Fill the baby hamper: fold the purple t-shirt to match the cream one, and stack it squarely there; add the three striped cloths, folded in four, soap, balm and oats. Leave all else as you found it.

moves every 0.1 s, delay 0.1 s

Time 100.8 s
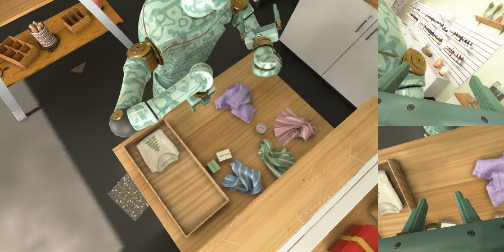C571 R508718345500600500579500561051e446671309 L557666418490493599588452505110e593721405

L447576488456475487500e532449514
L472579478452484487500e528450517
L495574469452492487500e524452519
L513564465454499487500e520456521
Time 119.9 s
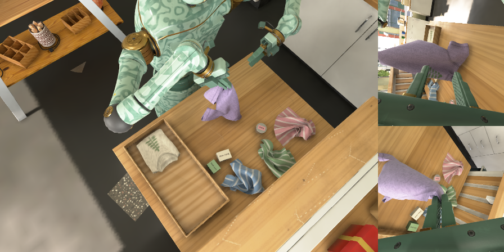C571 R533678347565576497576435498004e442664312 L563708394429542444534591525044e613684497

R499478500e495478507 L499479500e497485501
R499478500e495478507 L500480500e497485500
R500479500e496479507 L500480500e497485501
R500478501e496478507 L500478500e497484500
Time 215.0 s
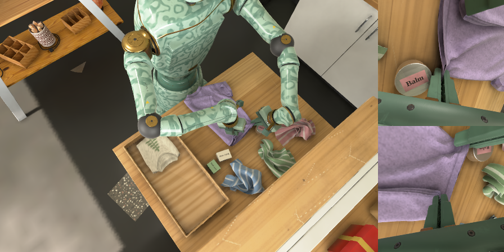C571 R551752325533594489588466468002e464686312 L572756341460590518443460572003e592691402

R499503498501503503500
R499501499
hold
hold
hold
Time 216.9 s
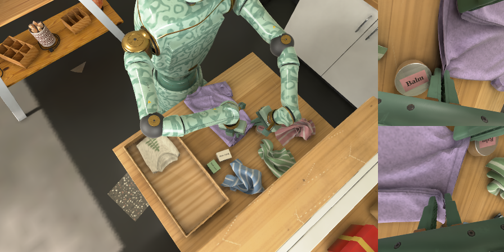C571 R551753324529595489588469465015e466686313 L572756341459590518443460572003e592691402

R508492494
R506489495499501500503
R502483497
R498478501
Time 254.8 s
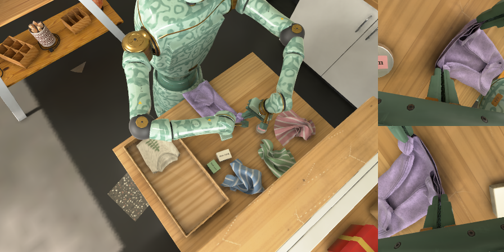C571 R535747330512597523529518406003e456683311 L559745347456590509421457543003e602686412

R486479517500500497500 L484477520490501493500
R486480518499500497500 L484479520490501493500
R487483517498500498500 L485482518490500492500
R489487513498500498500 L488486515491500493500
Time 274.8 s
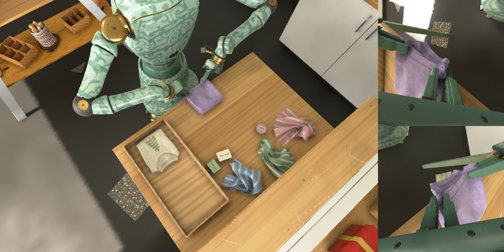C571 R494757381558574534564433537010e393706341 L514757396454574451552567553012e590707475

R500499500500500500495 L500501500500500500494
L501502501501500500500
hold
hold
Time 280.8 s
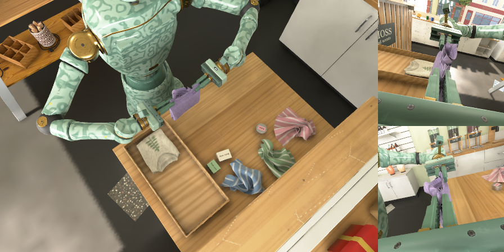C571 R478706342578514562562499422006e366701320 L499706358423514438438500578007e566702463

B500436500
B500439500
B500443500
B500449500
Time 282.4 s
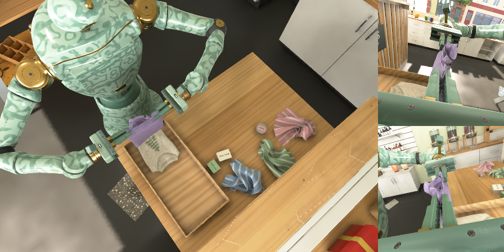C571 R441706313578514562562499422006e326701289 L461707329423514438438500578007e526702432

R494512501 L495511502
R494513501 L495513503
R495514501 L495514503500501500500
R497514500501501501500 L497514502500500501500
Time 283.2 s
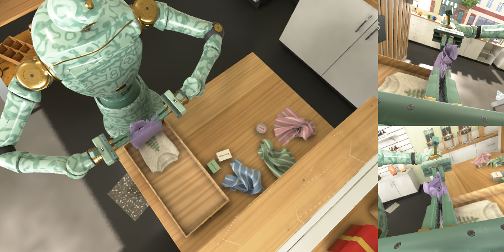C571 R440717312580514558557510419006e324704291 L460717328424514436435490575007e525707432

R506504492507507508500 L507503493509493505500
R506503492507507507500 L507503493509493505500
R506503492507507507500 L507503492509493504500
R506503492507507508500 L507504492509493504500
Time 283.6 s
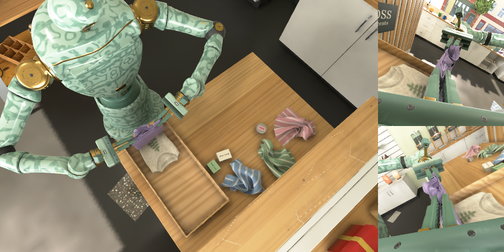C571 R443719308584518552547524415006e325703290 L463719324430518431429475566007e525705431

R505504492506507509500 L507505493509493504500
R505505492505507509500 L507505494510493504500
R505506492505507509500 L507505494511493503500
R505506493506507510500 L506506493511493503500
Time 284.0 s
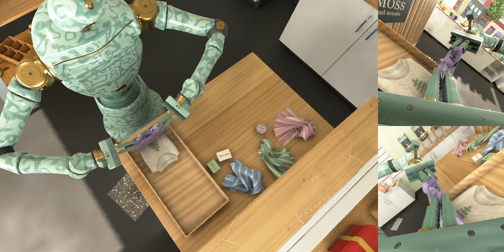C571 R445721305586524545535537414006e326701289 L466721321435524427425462554007e527700429

R504506493506506510500 L506506493511493503500
R504506493506506510500 L507506494511493503500
R504507492506507510500 L507507494511494503500
R505507492505507510500 L506507494511494503500
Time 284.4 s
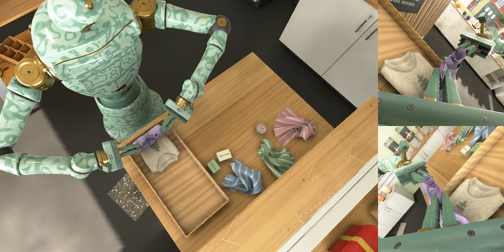C571 R448724302586533540520549415006e329697287 L468724318441533426423451540007e528690424

R505507492505506510500 L506507494511493503500
R505508492505506510500e510485494 L507507493511493503500
R505510492505506511500 L508509493511494502500
R506510491504506512500 L508511492512495501500
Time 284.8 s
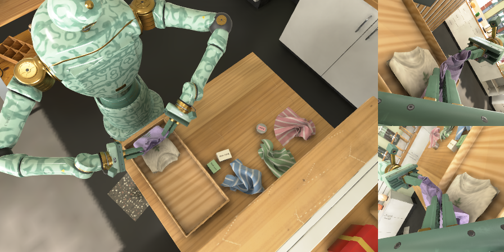C571 R451728298583543535503559419006e334690284 L471728314446543427423441522007e528679417

R506512490504505512500 L508512491513495500500
R506513490504505512500 L509512491513495500500
R506513491504505513500 L509512492513495501500
R506511491503505513500 L508511493513495501500
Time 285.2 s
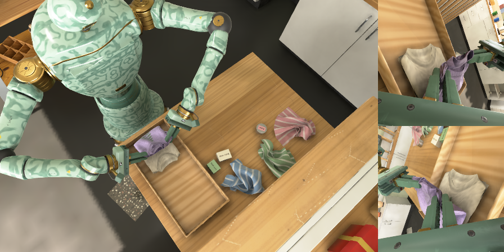C571 R454733295578554532489563423006e339687282 L474733310450554432422437508007e526673410

R504510492503505512500 L506509494512495500500
R502508494504504511500 L505508496512495500500
R500504497502503508500
hold
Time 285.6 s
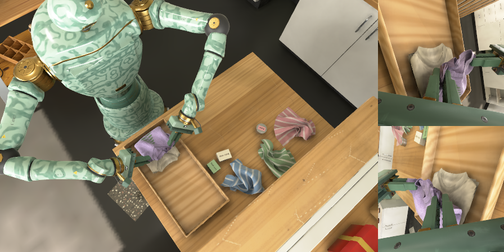C571 R456737292570564531474564428007e346683281 L476737308453564439423436492007e522667402

R499499500
hold
R498501499500500501500 L500501501502500500500
R500505497503500505500 L502505498506499501500e494495489
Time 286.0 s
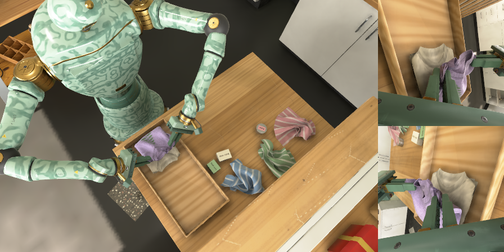C571 R456737292569565530472563428007e348682280 L476737308453565440424436490007e522666401

R502510494505501509500 L503510495511498502500e491496483
R504513492506501512500 L505513493513498502500
R504514491505501512500 L505514493514498502500
R503513492505501511500 L505513494512499502500
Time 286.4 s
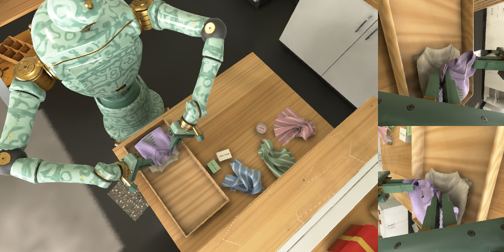C571 R457742289561571535463564433007e353682280 L477742305453572449426436479007e519666396

R502512494504501509500 L505512496510499502500
R502510495503501508500 L504510497508499501500
R501508497503501507500 L503508499508499501500
R500504499502500505500 L502504500
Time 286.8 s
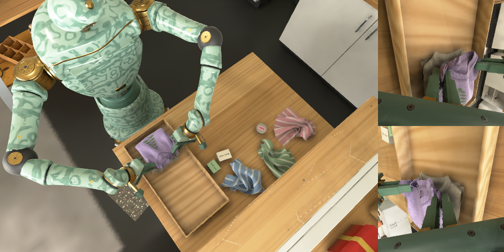C571 R459747287552576539453563438007e363683280 L479747303451577460429437468007e515669388

L501502501502500500500
hold
hold
R500499500500500500500 L500499500500500500500
hold
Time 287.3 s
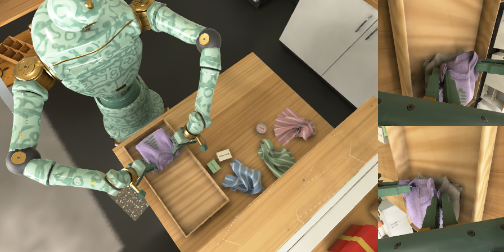C571 R459748287550577539452563439007e364683280 L479747302450577461429438467007e515670388

L500500501
R498500501
R498500501500500500505 L500500502500500499505
R498500500 L500501502
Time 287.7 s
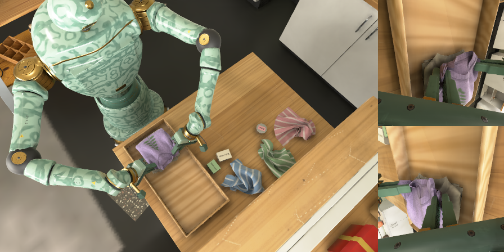C571 R459748287551577539452563439010e364683280 L479747302450577461429437467011e515670388

R498499500500499500512 L500501502500501499511
hold
R499499500499500500500 L500500501
R499498499 L501499501
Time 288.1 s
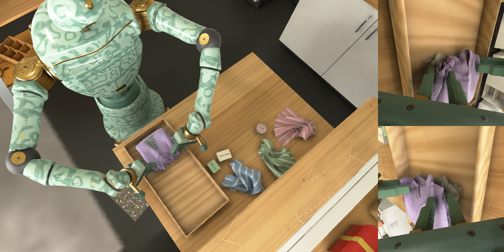C571 R459748286550577539452563439024e364683280 L479748303451578461428438467023e515670388

R497496498 L503496502
R495493496 L506493504
R493491495 L507491506
R493490494 L507490506
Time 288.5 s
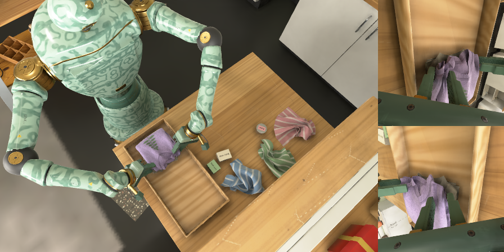C571 R457746285550577539452562438024e362682280 L481746304451578461428438467024e515669389

R492490494 L506489506
R492488494 L507488506
R491485493 L509485506
R489478490500500501500 L512478508
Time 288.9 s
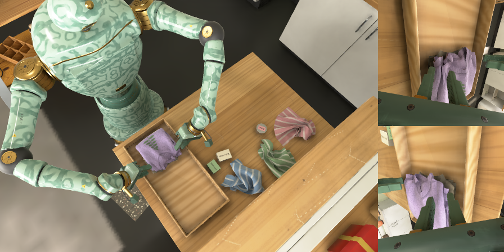C571 R454741282550577539452562438024e359680280 L485741306451578461428438468024e517666392

R487471487499500502500 L516471510501500499500
R487468486 L517467510501499498500
R488469487498500501500 L515469508501500498500
R492480491 L510479505501500499500
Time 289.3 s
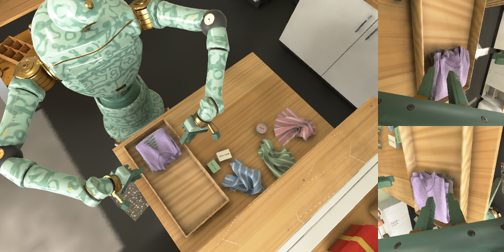C571 R449729276549578538451561438024e355674280 L491729310453579461427440466024e519659398

R497492497
R500499500
hold
R500499501500500501494 L499499500500500500494
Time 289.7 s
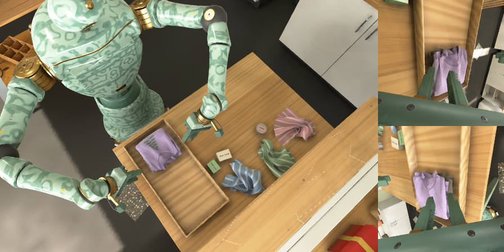C571 R448726274549579537450560437024e353672280 L493726310453580462427441466024e519656400

R504502506500500502500 L494502498501500499500
R510507512500500503492 L488507494503500499495
R515512517500500504500 L481511490504500499500
R519514521500500504496 L477514488504500499496
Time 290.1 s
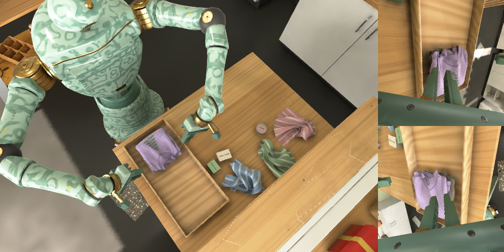C571 R451728278546581537448558437012e356671280 L490728309454581464427442464012e517656397

R520515523500501504500 L475516487504499499500
R520517522499501504494 L475517487503499499493
R517518519499500504500e524501503 L479517489503500498500
R513519514500500504500 L485518491504500498500
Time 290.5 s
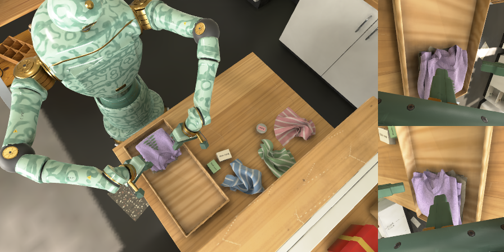C571 R459735287541584536444554437000e366673281 L479735303455584469426445461000e512658388

R508520509500501503500 L490520495
R504521505 L494521497
R502514502 L498514499
L499505500
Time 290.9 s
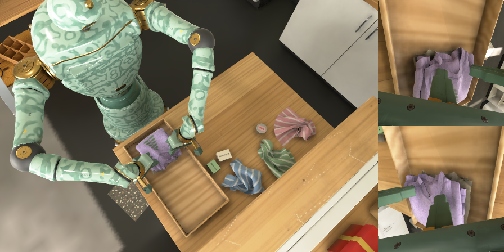C571 R463744290538585536442552438000e372675282 L475744301456585472425448459000e508663381

hold
hold
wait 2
R500500500 L500500501
R500501500 L500501501
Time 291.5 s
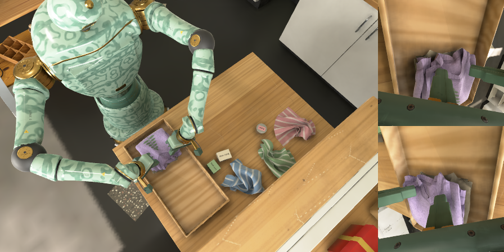C571 R463744290538585536442552438000e373676282 L475744301456585471425448459000e508664381

R500503501 L500503500
R499503501 L500504500
R499504500 L499504501
R500504500 L499504501
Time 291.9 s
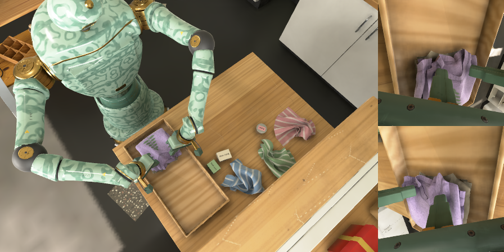C571 R463745290538585536442552438000e373677282 L476746300456585471425448459000e508665381

R500505501 L500505501
R500505501 L500505500
R499505500 L500505500
R499505500 L500505500
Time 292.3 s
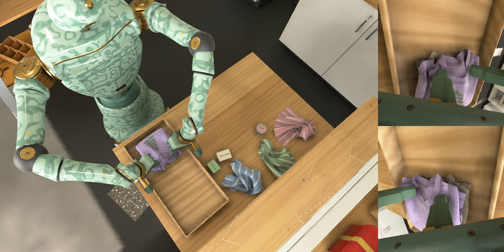C571 R463748290538585536442552438000e373679282 L476748301456585471425448459000e508667380

R500499500 L500499500
hold
hold
hold
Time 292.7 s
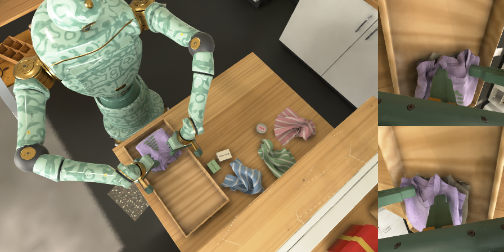C571 R463748290538585536442552438000e373679282 L476748301456585471425448459000e508667380

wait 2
R500500500
R500501500 L499499501
R499502501500499499500
R499502500 L500500501500499500500
R499502500
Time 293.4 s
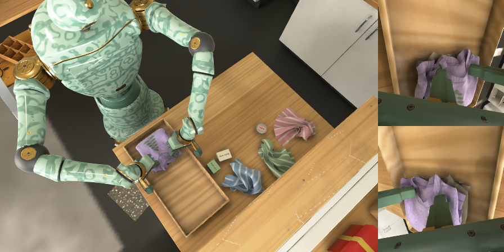C571 R463749290538585536443553437000e373679282 L476748301456585471425448459000e508666380

R499501499 L501500501
R498501498 L502500502
R496501498 L503500503
R496501498 L504500503
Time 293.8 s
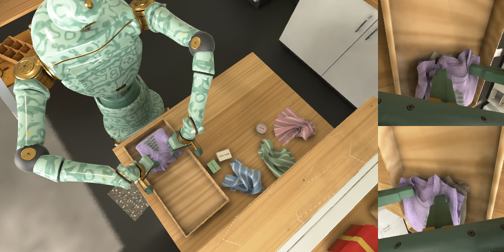C571 R462749290539585536443553437000e373679282 L476748301456585471426447458000e508666381

R496500497 L504500503
R497500497 L503500503
R498500498 L502500502
L502500501
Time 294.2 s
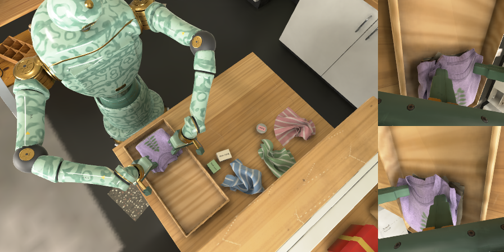C571 R461749289539585536443553437000e372680282 L477748302456585471426447458000e509666382

R499500500 L501500501
hold
hold
hold
R499496500 L500496500
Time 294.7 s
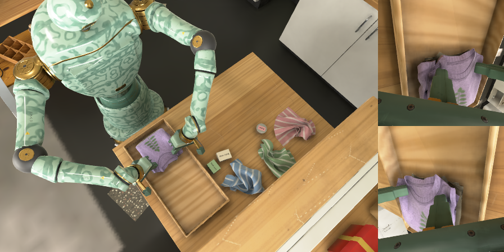C571 R461749288539585536443553437000e371680281 L478748302456585471426447458000e509666382

R499492500499501501500 L501492500501501500500
R499487500 L501488501
R499484500500500500510 L501485501500501500510
R496479498500500500509 L503480503500500500509
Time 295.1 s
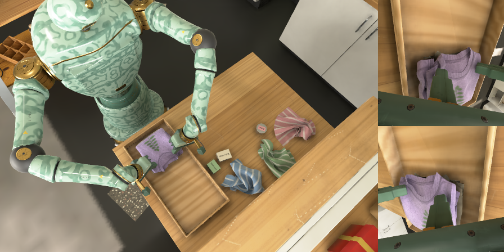C571 R460746288538585535442552437000e371677281 L478745302456585472425448459000e509665382

R493474495500500500505 L507475505500500500515
R489468490 L512469508
R486464487500500500507 L516465510500500500507e510487519
R484463486 L518464512e510487520
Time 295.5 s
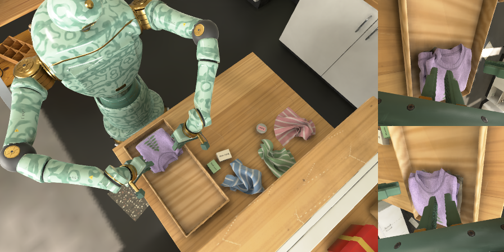C571 R457734285539585535442552437023e367672281 L483733305456585472425448459023e511659386

R484465486500500500508 L519466512500500501508e507486518
R486471487 L516471510
R489478490 L512478508
R494487495 L506488505
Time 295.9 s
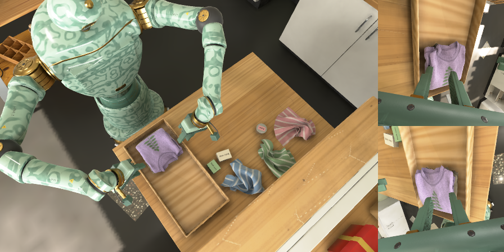C571 R451720279539585535442552438030e361665281 L490720309456585471426447459030e514653395

hold
hold
hold
hold
hold
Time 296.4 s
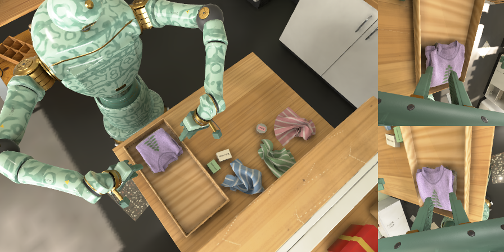C571 R450718278539585535442552438030e360664282 L491718310455585471426447459030e515652396

B501504500
B503510500
B505517500
B507524500
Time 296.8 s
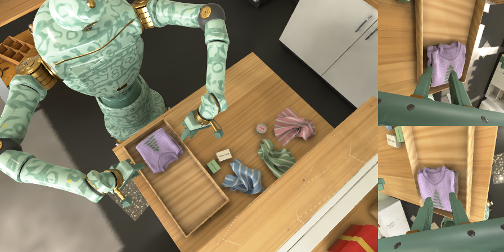C571 R452718279539585535442552438030e361664282 L493718311456585472426447459030e516652397

B509531500
B511537500
B513543500
B514548500
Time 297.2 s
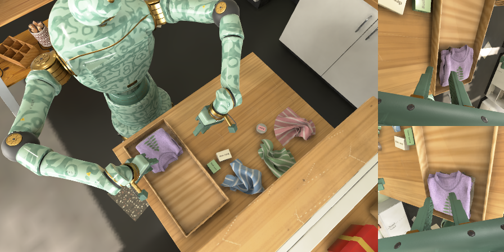C571 R466718284539585535442552438030e374664287 L507718316456585472426447459030e529652402

B516553500
B517557500
B517560500
B518562500
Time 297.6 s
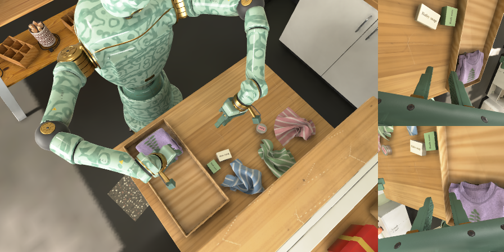C571 R489718293539585535442552438030e395664296 L530718325456585472426447459030e550652410

R499499501 B519564500
B519565500
B519564500
B518562500
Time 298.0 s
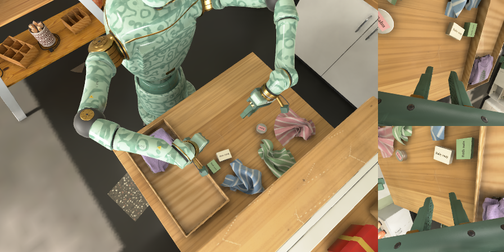C571 R515718304539585535442552438030e422664306 L557718336455585472426447459030e577652421

B518561500
B517558500
B516554500
B515550500
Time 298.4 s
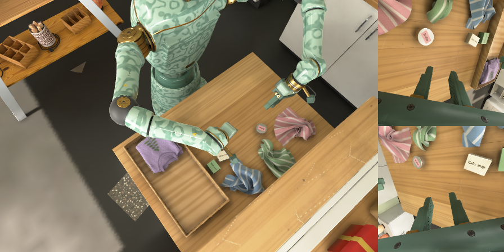C571 R543718315539585535442552437030e452664318 L584718347455585471426447459030e607652433

B513545500
B511539500
B510533500
B508527500
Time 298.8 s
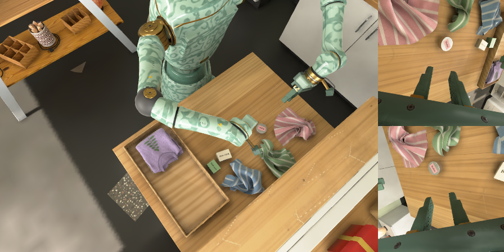C571 R558718321539585535442552437030e466664324 L599718353455585471426447459030e621652438

B506519500
B503512500
hold
hold
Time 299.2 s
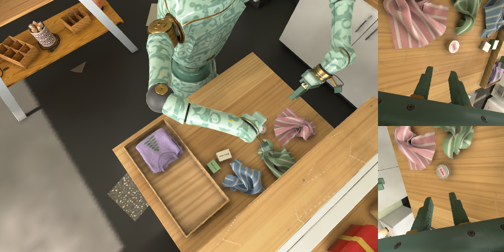C571 R565718324539585535442552438030e474664327 L606718356455585472426447459030e629652442

hold
hold
hold
hold
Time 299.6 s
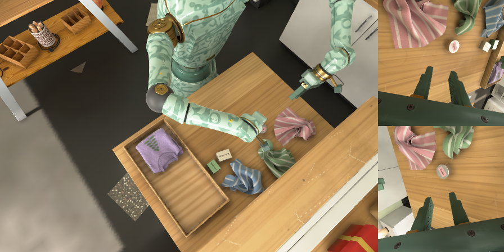C571 R565718324539585535442552438030e474664327 L606718356455585472426447459030e629652442

hold
R500500500497493499500 L501500501500503498500
R500501500493487498500 L502501502499507496500
R501501500491485498500 L502502503499508495500
R501501500491484497500 L502502503499508495500
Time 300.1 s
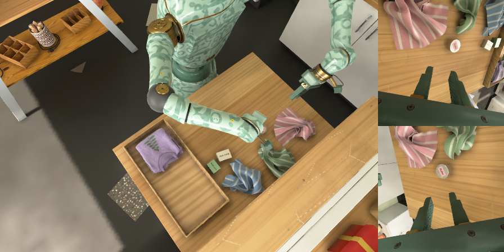C571 R565719323537586535449550430030e476664327 L606719356457586473422449463030e629652441

R501501499492484497500 L503503503499508494500
R501502499492484498500 L503503503499508494500
R501502499492484498500 L503503504499508495500
R501501499492484498500 L504503504499508495500
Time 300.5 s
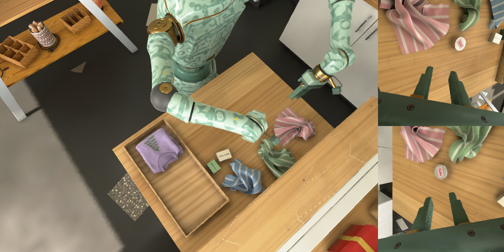C571 R565719323532589532469542414030e479663328 L608720357461589477415455473030e628651440

R502501499492485497500 L504503504499508495500e502505501
R502502498491485497500 L504503503499508495503e503506502
R502502498491485497500 L504504503499508495500
R502501498492484498500 L504503504499508495500
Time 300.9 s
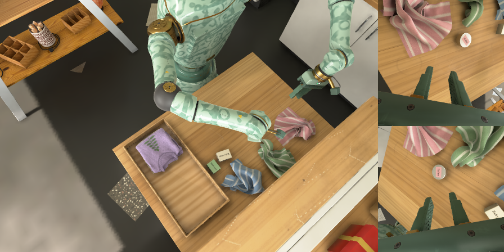C571 R566721322528592528492531405030e481663328 L610722358465591480409461484031e629653440

R502503499492484498500 L504505504499508495500
R503503498492484498503 L505505503499508494500
R503503498492485497500 L504504503499508494500
R503502499492485497500 L503503503499508495500
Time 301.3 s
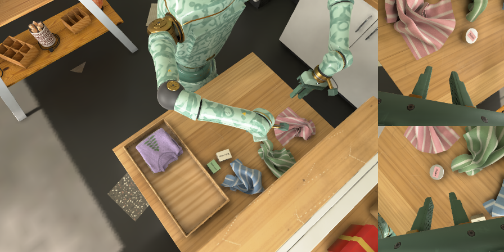C571 R567722321525594523516520403034e484662329 L612724360470594482405468496033e629652440

R504502499491484498500 L503504503499508495500
R504502498491484498500 L504504503499508495500
R504502498492485497500 L503504502499508495500
R504503498492485497500 L502504502499508495500
